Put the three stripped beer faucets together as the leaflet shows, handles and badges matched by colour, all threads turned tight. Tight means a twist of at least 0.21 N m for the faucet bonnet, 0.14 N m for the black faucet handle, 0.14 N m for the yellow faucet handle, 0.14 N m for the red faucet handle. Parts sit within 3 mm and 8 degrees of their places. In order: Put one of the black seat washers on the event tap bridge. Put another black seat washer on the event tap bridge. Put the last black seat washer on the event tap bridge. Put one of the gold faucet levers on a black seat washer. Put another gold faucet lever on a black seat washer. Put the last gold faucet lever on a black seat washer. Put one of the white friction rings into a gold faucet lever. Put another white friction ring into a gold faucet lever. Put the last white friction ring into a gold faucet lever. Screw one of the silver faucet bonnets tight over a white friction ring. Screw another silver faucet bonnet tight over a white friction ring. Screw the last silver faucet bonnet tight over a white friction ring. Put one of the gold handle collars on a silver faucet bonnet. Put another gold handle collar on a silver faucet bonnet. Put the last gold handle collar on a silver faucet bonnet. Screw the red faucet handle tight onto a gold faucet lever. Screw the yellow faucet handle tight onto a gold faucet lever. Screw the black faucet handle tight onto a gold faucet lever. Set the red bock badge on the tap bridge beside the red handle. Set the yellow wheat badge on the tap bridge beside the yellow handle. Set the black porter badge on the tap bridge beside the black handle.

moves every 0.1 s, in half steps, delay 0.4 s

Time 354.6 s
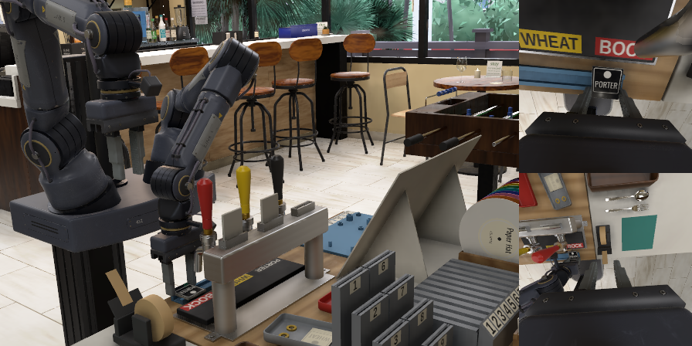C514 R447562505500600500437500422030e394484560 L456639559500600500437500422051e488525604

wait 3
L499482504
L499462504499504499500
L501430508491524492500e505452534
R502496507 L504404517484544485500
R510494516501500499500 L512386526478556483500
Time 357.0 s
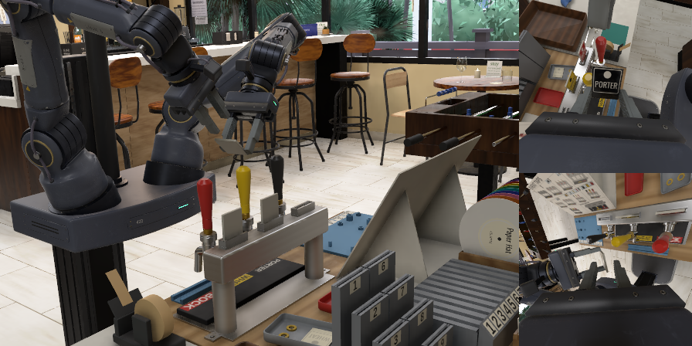C514 R484549554540577550451564440030e394483561 L490566570465575444415500553050e521516680

hold
hold
hold
hold
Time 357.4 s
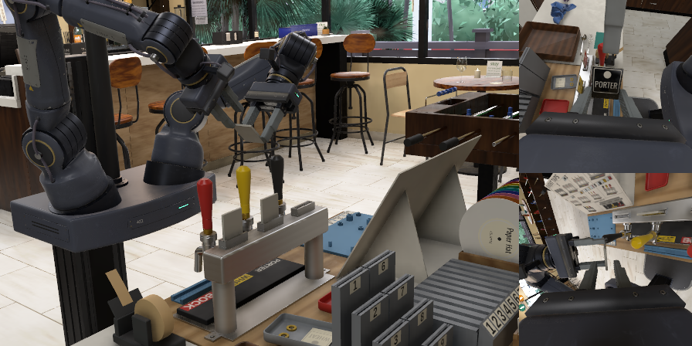C514 R490548562544571555455570445030e396483562 L497561571455570444422500563050e525525682

R496500499 L496498499
R494500498
hold
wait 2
R506512511
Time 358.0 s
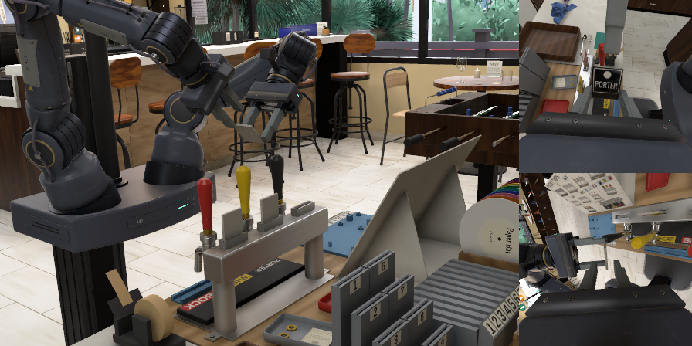C514 R489549561544571555455570445030e396483562 L497561570455570445422500563050e525525681

R514524520501500499500
R519528524
R516526522500500500500
R510518516
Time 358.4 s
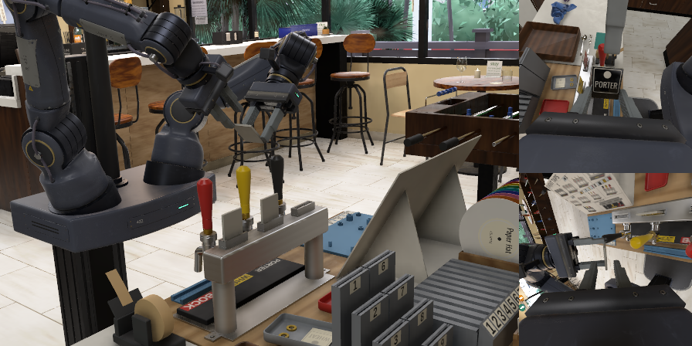C514 R490550562544571555455570445030e396483562 L497561570455570445422500562050e525525681

R503508508
R499502504
hold
hold
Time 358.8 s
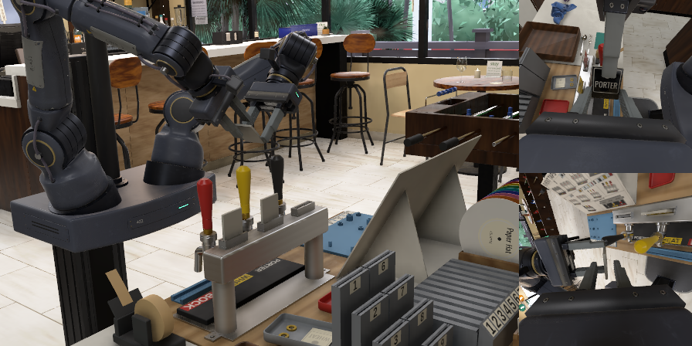C514 R493555566544571555456571445030e399484561 L497561570455570445422500562050e525525681

R497498500500500500470
hold
hold
hold
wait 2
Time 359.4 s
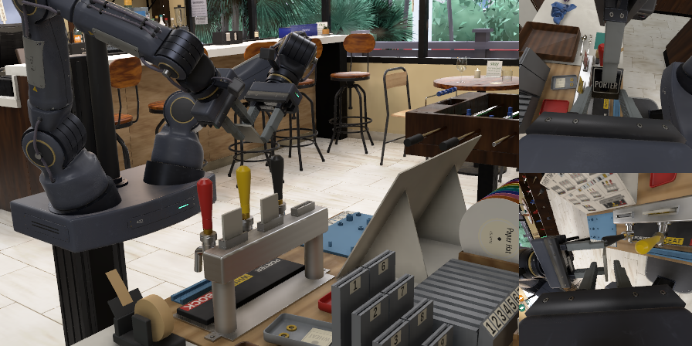C514 R494556567544571555456571445030e400484561 L497561570455570445422500562050e525525681

hold
hold
L497498500500500500510
L497498500500500500509
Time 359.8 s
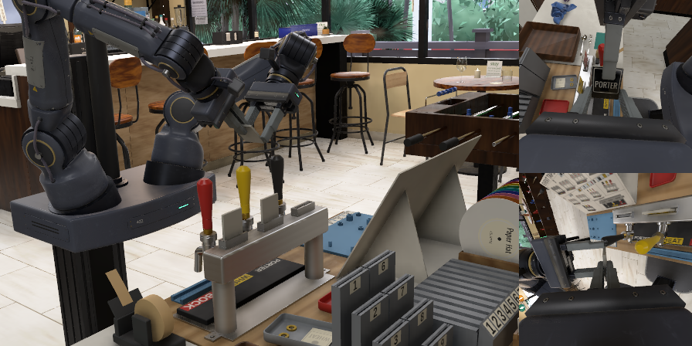C514 R494556566544571555456571445004e400484561 L497561570455570445422500562050e525525681

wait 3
R499500501
L502494507
L510482516
R505496497497494500500 L526476531505488497500
R519494493495486503500 L547478552515466489500
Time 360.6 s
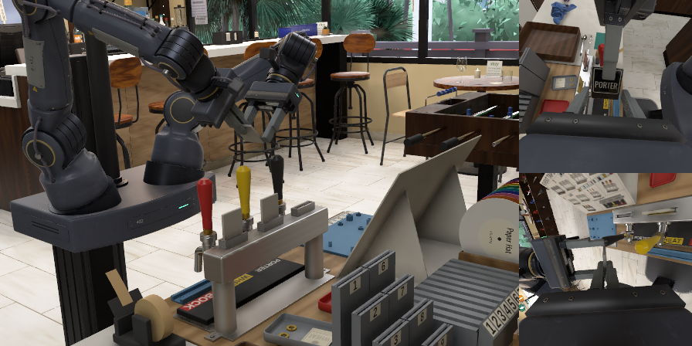C514 R494556566544571555456571445004e400484561 L497561570455570445422500563059e525525681

R537500495485466508500 L561494570526444486500
R551512500470436513500 L570516583536426486500e403398553
R561526503460414515500 L575536590543414490500e398402525
R564538509453406511500 L574548595546408496500e412418497
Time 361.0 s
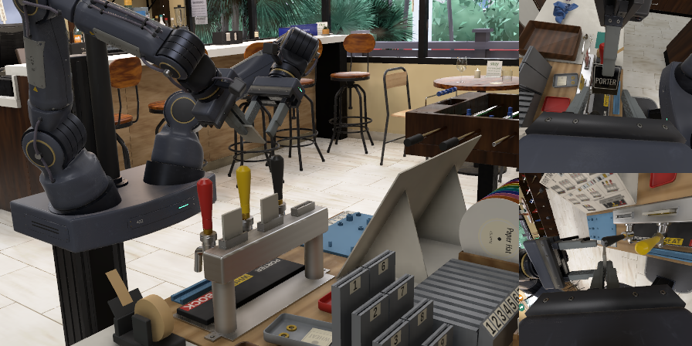C514 R494556566543571555457570444004e401484561 L500558574458572444420499559059e523522685

R560550510451406502500 L567552594547408504500e448450478
R555558511453406490500 L558558591546410511500e491482468
R550564510454406483500 L550562582542414516500e522506466
R541570505457408476500 L538564568535420520500e542522468
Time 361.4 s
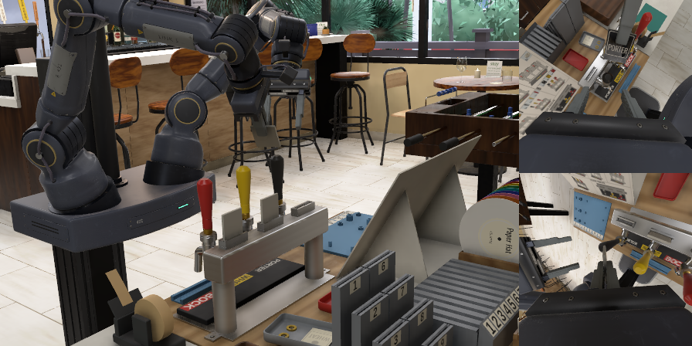C514 R507559566507587549490549414004e433498562 L517563594498590456400498501059e499497695

R528564501467424477500 L521556548525438520500
R513548501482454484500 L507542525515466510500
R503528500492480491500 L501526508507488504500
hold
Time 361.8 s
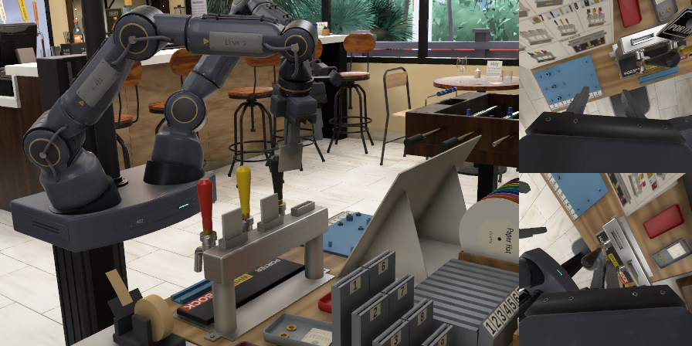C514 R518570568491598518547520414004e446506570 L529574611508599486416499445059e499495690

R497500500 L497500500500500500500
hold
hold
R494498498500498500500
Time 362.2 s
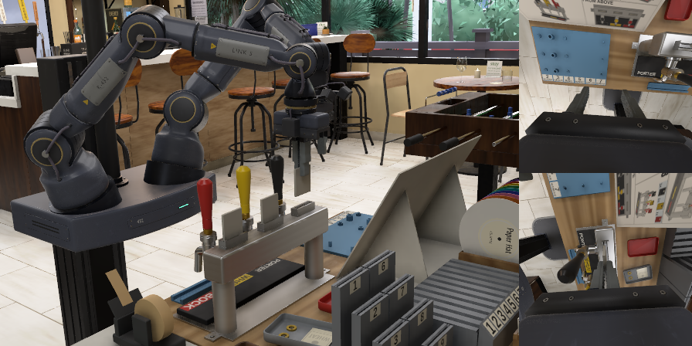C514 R522582568500600500577500436004e446504574 L532584618500600500437500422059e505499686

R494500495
R496506496
R496516499
R497522500
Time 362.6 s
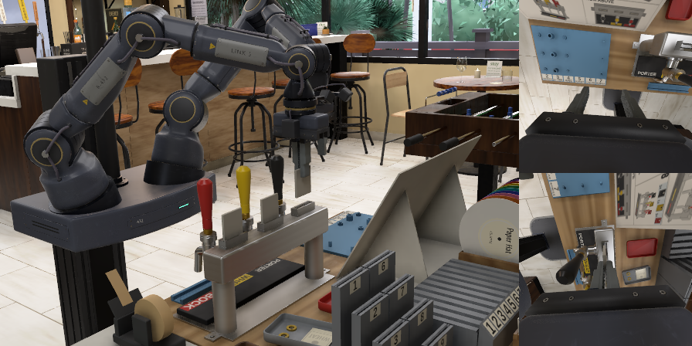C514 R522582568500600500577500436004e446504574 L532584618500600500437500422059e505499686

R497524500
R497522500
R496518499
R496514499
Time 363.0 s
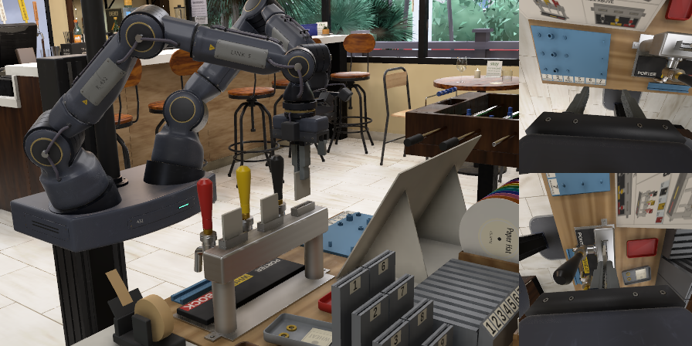C514 R522584567500600500578500437004e446505573 L532584618500600500437500423059e505499686

R497508500
R497502500
hold
hold
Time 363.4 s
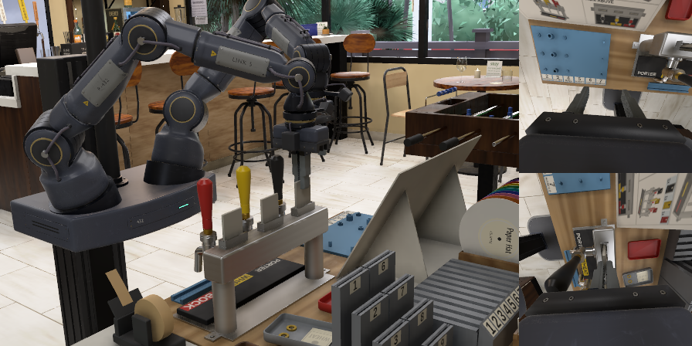C514 R522589567500600500578500437004e447506573 L532584618500600500437500423059e505499686

R497498500500500500526
hold
hold
hold
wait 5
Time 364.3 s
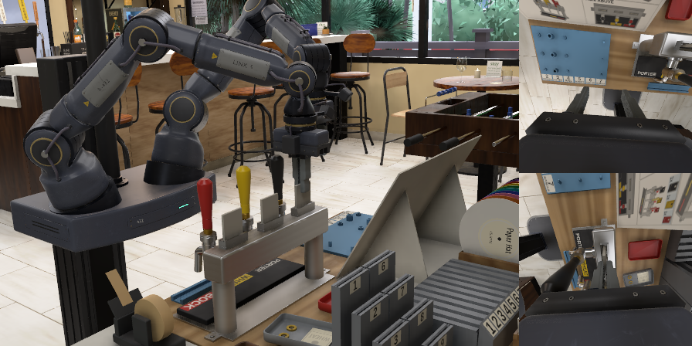C514 R522590567500600500578500437004e448506573 L532584618500600500437500423059e505499686

hold
hold
hold
R496484499
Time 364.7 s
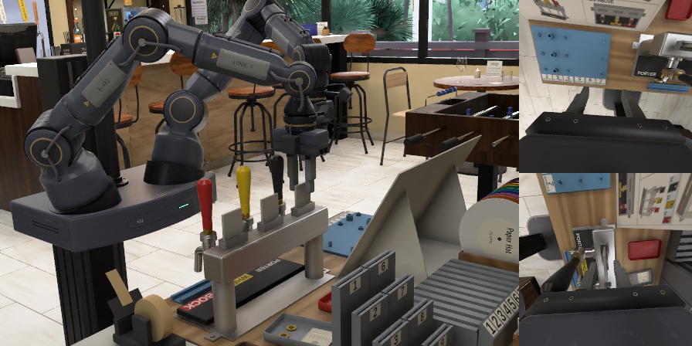C514 R522590567500600500578500437030e448506573 L532584618500600500437500423059e505499686

R496464499500500500520
R497440500
R496426499
R485432492
R470446479
R448462459e457466486
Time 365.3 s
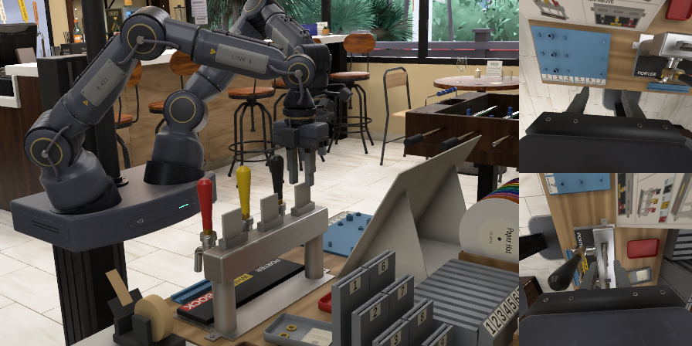C514 R522585567499600500578500437030e447505573 L532584618500600500437500423059e505499686

R429468445e442460478
R427472444e440466477
R439474451
R458480469
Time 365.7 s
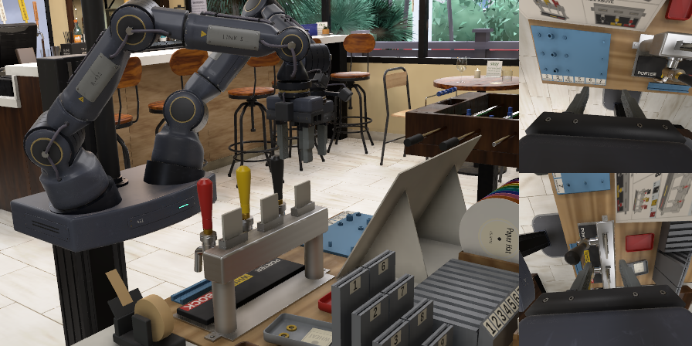C514 R518572564500600500578500437050e442501573 L532584618500600500437500423059e505499686

R473488482
R487494491
hold
hold
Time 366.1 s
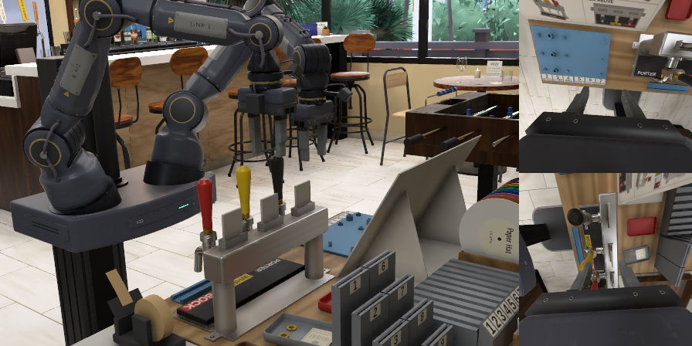C514 R504566553500600500578500437050e429493568 L532584618500600500437500423059e505499686

hold
hold
hold
hold
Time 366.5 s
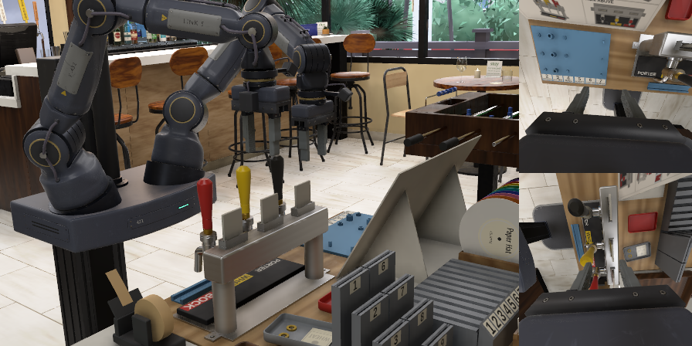C514 R502565551499600500578500437050e427492567 L532584618500600500437500423059e505499686

hold
hold
hold
hold
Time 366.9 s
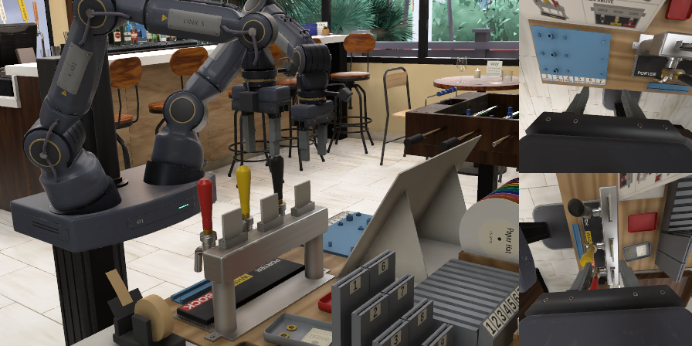C514 R502565551499600500578500437050e427492567 L532584618500600500437500423059e505499686

hold
hold
hold
hold
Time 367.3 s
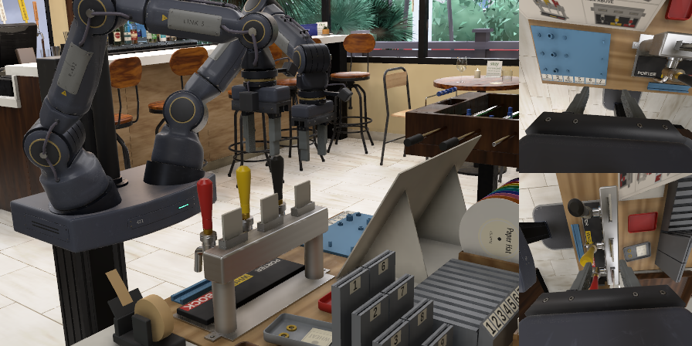C514 R502565551499600500578500437050e427492567 L532584618500600500437500423059e505499686

done
